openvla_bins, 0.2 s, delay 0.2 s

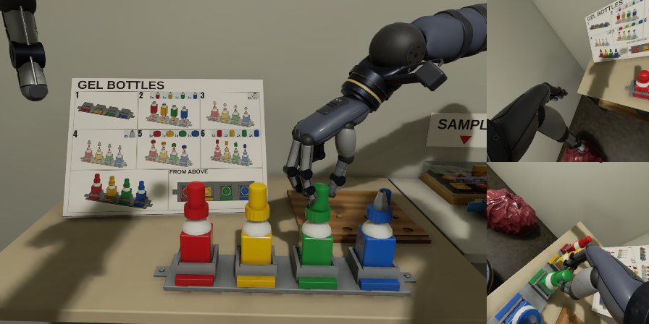R 110 40 545, -2 95 31, -97 5 -22, 18, tips 15 29 124, 25 61 126, 6 63 124, -10 43 56, -22 42 51. L -180 -64 278, -2 95 31, 75 22 -62, 96, tips 15 12 123, 21 -106 124, 4 -106 125, -13 -107 122, -28 -104 102. Base. Camera 351, 2 -95 -31

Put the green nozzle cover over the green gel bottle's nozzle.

128 128 128 128 128 128 62 127 125 128 128 132 128 128 131 128 128 128 128 128 128 128 128 128 128 128 128 128 255 128 128 128 128 128 128 128 128 128 128 128 128 128 128 128 128 128 128
